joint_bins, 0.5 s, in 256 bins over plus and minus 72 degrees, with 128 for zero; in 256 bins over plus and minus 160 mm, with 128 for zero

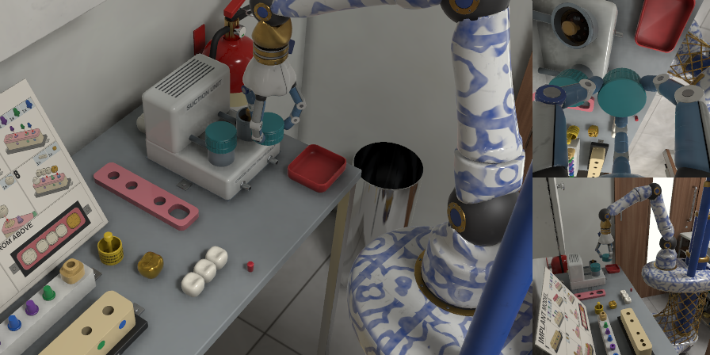R joints 22 16 37 104 -11 63 -156, 472 64 161, 0 0 -100, -100 10 0, 52, tips 0 -33 146, 30 17 146, -30 17 146. Torso joints 509. Base. Camera -257 815 1024, 50 -52 -69, -70 -72 3

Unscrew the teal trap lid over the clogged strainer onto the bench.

120 126 127 159 126 100 155 66 128 128 128 128 128 128 128 128 128 128 128 128 128
